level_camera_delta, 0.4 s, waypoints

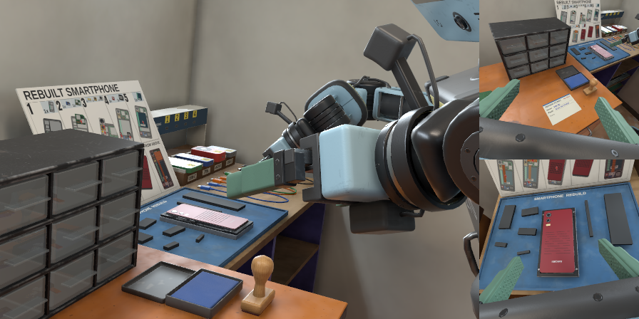R 46 299 1136, -69 71 16, 23 0 97, 110. L 64 131 475, -51 42 75, 85 13 50, 110. Base. Camera 419, 2 22 97, 99 -10 0

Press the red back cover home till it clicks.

done
